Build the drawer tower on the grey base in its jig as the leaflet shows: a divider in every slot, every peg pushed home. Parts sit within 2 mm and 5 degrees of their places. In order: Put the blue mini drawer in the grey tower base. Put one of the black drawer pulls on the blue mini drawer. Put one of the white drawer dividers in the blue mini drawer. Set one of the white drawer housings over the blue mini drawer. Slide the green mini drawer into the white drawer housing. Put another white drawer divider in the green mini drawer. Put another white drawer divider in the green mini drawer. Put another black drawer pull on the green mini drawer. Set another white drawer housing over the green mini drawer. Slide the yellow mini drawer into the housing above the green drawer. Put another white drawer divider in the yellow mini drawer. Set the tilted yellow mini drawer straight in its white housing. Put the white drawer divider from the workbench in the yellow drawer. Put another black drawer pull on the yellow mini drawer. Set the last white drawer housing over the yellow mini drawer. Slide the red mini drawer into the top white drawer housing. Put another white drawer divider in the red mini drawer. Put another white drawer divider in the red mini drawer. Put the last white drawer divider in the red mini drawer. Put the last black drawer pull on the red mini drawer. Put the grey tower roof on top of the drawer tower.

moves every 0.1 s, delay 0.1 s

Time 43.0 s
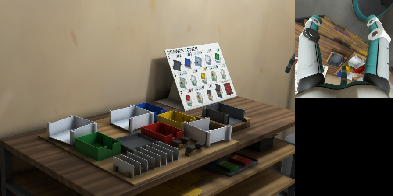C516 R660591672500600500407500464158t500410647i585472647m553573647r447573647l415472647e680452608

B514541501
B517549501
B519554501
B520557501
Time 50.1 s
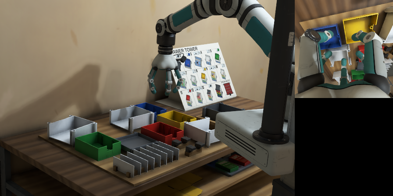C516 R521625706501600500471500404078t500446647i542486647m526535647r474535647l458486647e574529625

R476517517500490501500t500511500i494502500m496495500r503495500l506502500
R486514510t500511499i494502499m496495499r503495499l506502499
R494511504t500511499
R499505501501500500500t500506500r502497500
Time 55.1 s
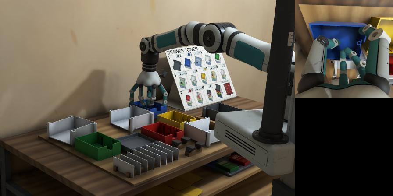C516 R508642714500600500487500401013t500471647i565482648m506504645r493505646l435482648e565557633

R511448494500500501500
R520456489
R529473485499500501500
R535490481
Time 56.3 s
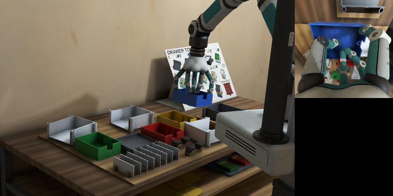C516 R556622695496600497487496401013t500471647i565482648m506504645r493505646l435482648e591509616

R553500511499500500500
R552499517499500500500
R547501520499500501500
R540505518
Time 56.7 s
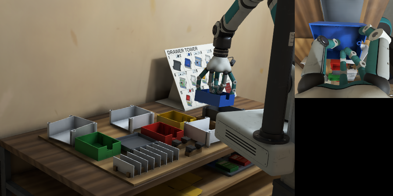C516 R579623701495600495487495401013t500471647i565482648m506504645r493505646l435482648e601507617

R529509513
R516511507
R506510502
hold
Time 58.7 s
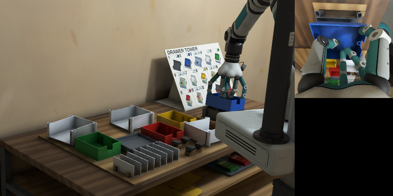C516 R589629707495600498488497401013t500471647i565482648m506504645r493505646l435482648e605511623

R501504499
R501504499
R502502501
R503500501
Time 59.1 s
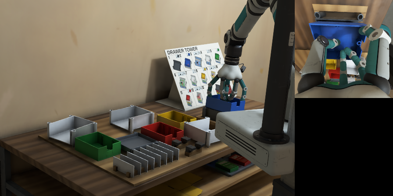C516 R589631707496600499488499401013t500471647i565482648m506504645r493505646l435482648e605512623

R502501500502500499500
R499503498503500498500
R498503497503500497500
R498503498503500497500
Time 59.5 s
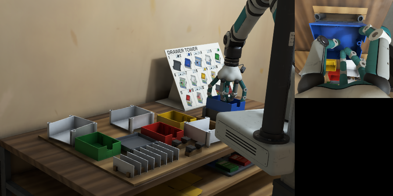C516 R589633707498600502488502401013t500471647i565482648m506504645r493505646l435482648e605512623

R499504498502500498500
R500504499
R500504499
R500504499
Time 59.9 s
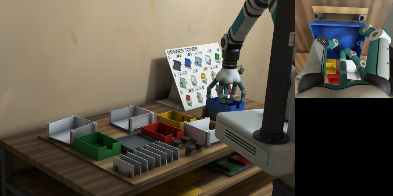C516 R589635707500600504488504401013t500471647i565482648m506504645r493505646l435482648e604512623

R501505499
R501505499
R501504500
R500504500
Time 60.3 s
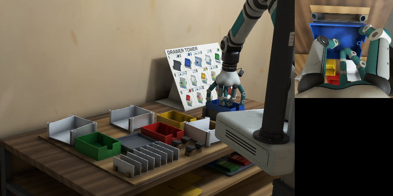C516 R589638707500600504488504401013t500471647i565482648m506504645r493505646l435482648e603513624

R500504499
R501504499
R501505499
R501505499
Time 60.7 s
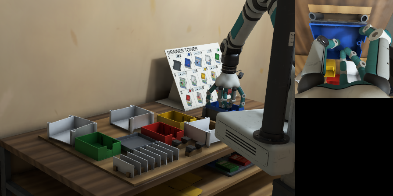C516 R589640707500600504488504401013t500471647i565482648m506504645r493505646l435482648e603514625

R500504500
R499504501
R499503501
R499503500
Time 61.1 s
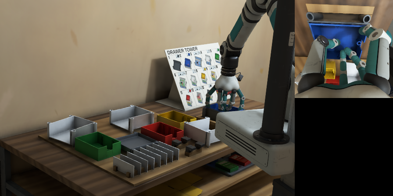C516 R588642708500600504488504401013t500471647i565482648m506504645r493505646l435482648e603515626

R500502500
R500502500
hold
R500500499
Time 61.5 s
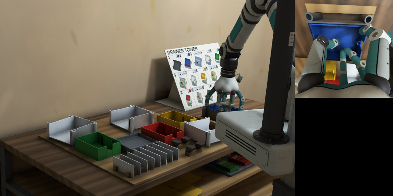C516 R588644708501600504488504401013t500471647i565482648m506504645r493505646l435482648e603516627

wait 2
Ri485501499l515501499
Ri482500500l518501500
Rl517501500
hold
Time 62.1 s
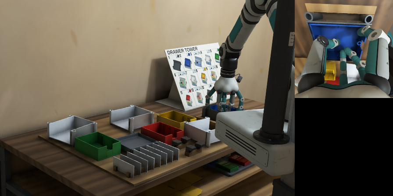C516 R588644708501600505488505401013t500471647i556482647m506504645r493505646l445482647e602516627

hold
hold
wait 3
Rt500501500i496504499m510518501r490517501l504503499
Ri492505499l507504499
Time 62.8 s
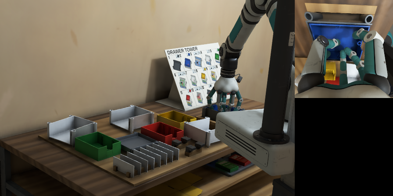C516 R588644708500600504488504401013t500471647i548482648m506504645r493505646l453483647e602516627

Rt500501500i490505499l510504499
Ri489504500l511504500
R501496498i489504500l511504500
R500487498i489504500l511504500
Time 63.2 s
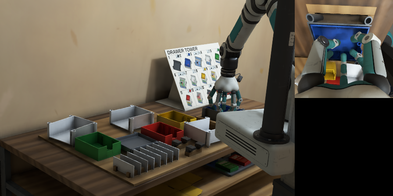C516 R588643708500600505488505401033t500472647i538488647m516521646r488516644l462488646e603516627

R498476496500506500500t500503499i497501499m498498499r500502501l502501499
R495468492500517500500t500507497i494502496m494492496r505494497l506502497
R490472483500525500500t500499500i497501500m500501500r499501500l503501500
R482485474499528500500t500497501l503501501
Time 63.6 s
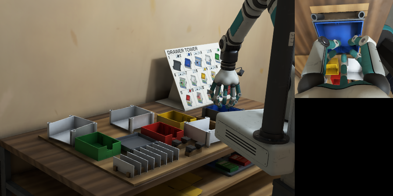C516 R587634706501600504476504403032t500475645i529491645m514519645r486519645l471491645e603511622

R478495469499530500500
R477500467499531500500m502502501
R477501467499531501500
R478501467500531501500
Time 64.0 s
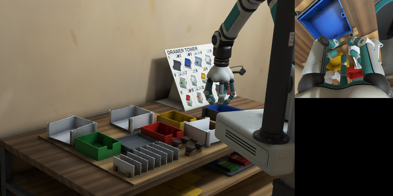C516 R578631693503600503436504423038t500473646i527492647m516522646r484521646l474492646e599505614

R479500466499531501500
R478500466499530501500
R479501466500530501500
R479501466500531501500
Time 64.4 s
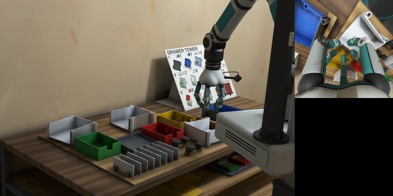C516 R568631678502600501408503461038t500473646i526492647m516522646r484522646l474492646e596501607

R479501466499531501500
R480501466499531501500
R480501466500531501500
R480501466500531502500
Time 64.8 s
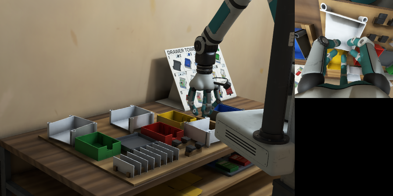C516 R558632663502600500400502508038t500473646i526492647m516522646r484522646l474492646e593498600

R480501466500530502500
R480502466500530501500
R483507470499527501500
R488514477500522501500
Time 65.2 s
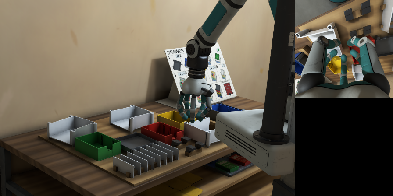C516 R548633648501600501415500553038t500473646i526492647m516522646r484522646l474492646e590495593

R493517486500514501500
R497516494499506501500
R500510498
R501504499500500500500
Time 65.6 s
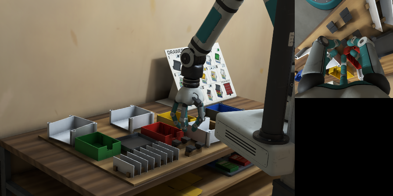C516 R544640641500600500429500570038t500473646i526492647m516522646r484522646l474492646e586497594

hold
hold
hold
Rt500491500i497501500m504506500r496506501l503501500
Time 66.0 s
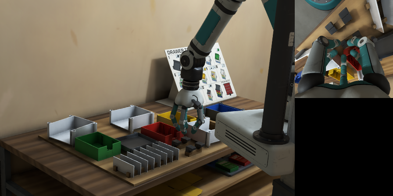C516 R544642641500600500429500571038t500473646i526492647m516522646r484522646l474492646e585498595

hold
hold
hold
hold
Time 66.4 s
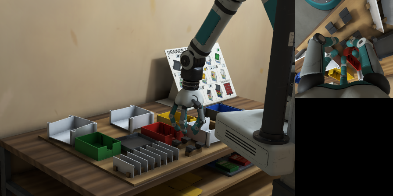C516 R544641641500600500429500570053t500464646i524493647m520528646r480527647l477492646e585498595

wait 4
R501504499
R501510499
R501516499
R501518499500501500500
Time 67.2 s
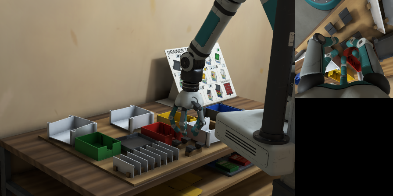C516 R544644641500600500429500570054t500464646i524493647m520528646r480527647l477493646e584499596

R501514499
R501509499
Rr500501499
R502503499500500500500m501502501r500503499
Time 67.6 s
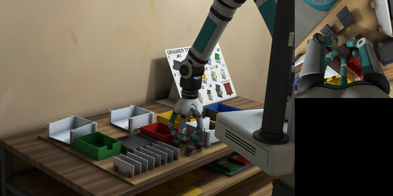C516 R544650641500600500430500571053t500464646i524493647m520527646r480527647l477493646e581502599

R501500500m501502502r500501500
Rm501501501
hold
Rm499499499
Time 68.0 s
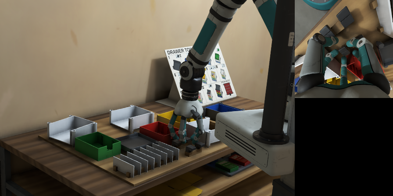C516 R544651640500600500430500571055t500464646i523493647m521529647r480529646l477493646e581502600

hold
Ri493502500l507502500
hold
Ri493502500l507502500
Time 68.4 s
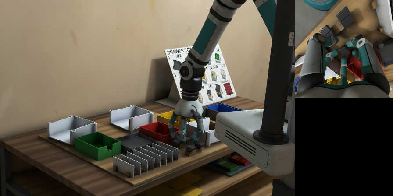C516 R544651640500600500430500571054t500464646i522493647m520528647r480528647l478493647e581502600

Ri493502500l507502500
Ri493502500l507502500
hold
Ri493501499l507502499
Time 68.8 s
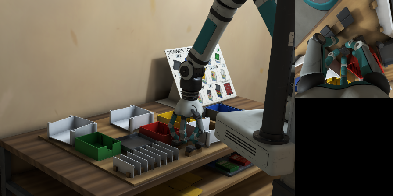C516 R544650640500600500430500571054t500464646i518495649m520528647r480528647l482494649e581502599

Ri492501499l507502499
Ri492500499l507501499
hold
hold
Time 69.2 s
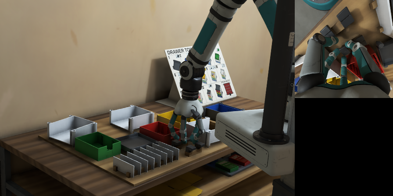C516 R544651640500600500430500571054t500464646i518494651m520528647r480528647l482495651e581502599

R501490500
R501478500
R502465499
R503455500
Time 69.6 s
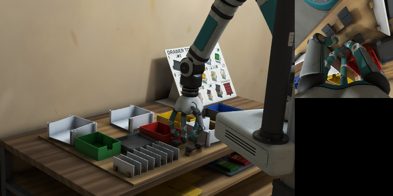C516 R544646641500600500430500571054t500464646i517494652m520528647r480528647l482495651e583500597

R507453509501500499500
R513459520502500497500
R520477532502500497500
R526493540503500497500
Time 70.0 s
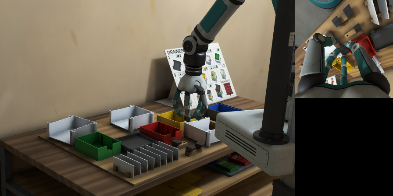C516 R547627645502600502430500571054t500464646i517494652m520528647r480528647l482495651e593493588

R529501544503500496500
R530502543503499496500
R531502542504499497500
R533501541504500497500
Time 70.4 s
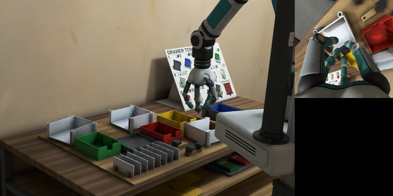C516 R559626664506600506429501571054t500464646i517494652m520528647r480528647l482495651e594495595

R536501539504500496500
R538501536504500496500
R540501533504500497500
R542500531504500497500
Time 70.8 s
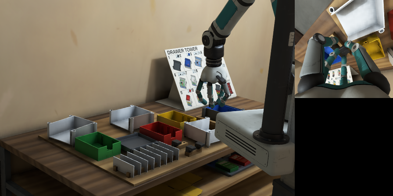C516 R574626682511599511429500570054t500464646i517494652m520528647r480528647l482495651e597498603

R544500529504500497500
R543502527504500497500
R535510522503500497500
R525517515
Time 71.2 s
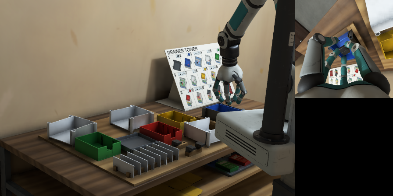C516 R593627695515598516429500570054t500464646i517494652m520528647r480528647l483495651e603501609

R513517508
R505513502
R501507499
hold
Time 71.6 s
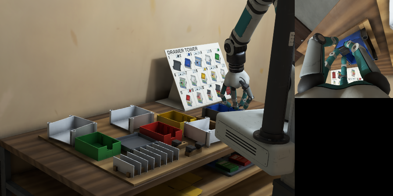C516 R600634700517597517429500571054t500464646i517494652m520528647r480528647l483495651e604505615

hold
hold
hold
R501500499
R500502499499499500500
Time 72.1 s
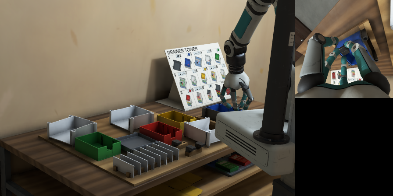C516 R600635700517597517429500571054t500464646i516494652m520528647r480528647l483495651e604505616

R500504498
R500505499
R500505499499500500500
R500504499
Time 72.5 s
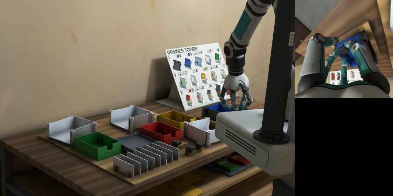C516 R600637700517597516428501570054t500464646i516494651m520528647r480528647l483495651e604506617

R500503498
R499501498
R501500499497500503500
R503501501492500508500
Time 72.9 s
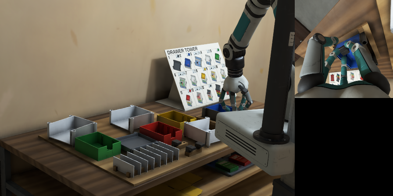C516 R599639699517597515428501570054t500464646i516494651m520528647r480528647l483495651e603507618

R505502503489500511500
R505502504489500512500
R503501503493500508500
hold
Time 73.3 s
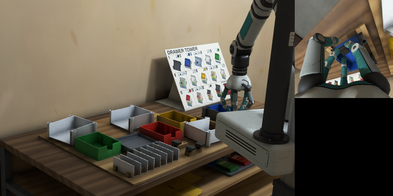C516 R600640700503600501428501570054t500464646i516494651m520528647r480528647l483495651e608511623

hold
hold
R501499499
hold
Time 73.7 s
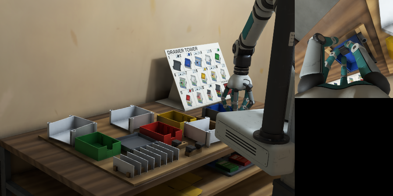C516 R600640700500600499428501570054t500464646i516494651m520528647r480528647l483495651e608511623

hold
hold
R501499499500498501500
R502500499501497503500
R503501498
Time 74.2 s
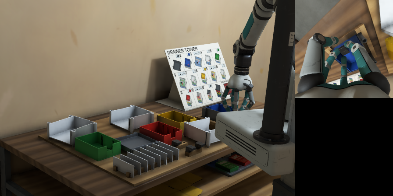C516 R600640700499600499427500568054t500464646i516494651m520528647r480528647l483495651e609511623

R502503498
R500504500
R499504501
R499503500
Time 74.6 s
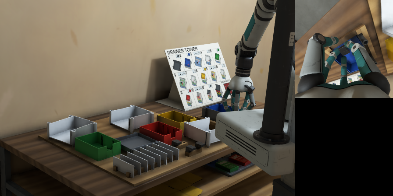C516 R601642700498600499426499568054t500464646i517494652m520528647r480528647l483496651e609512624

R499502500
R500502499
R500502499
hold
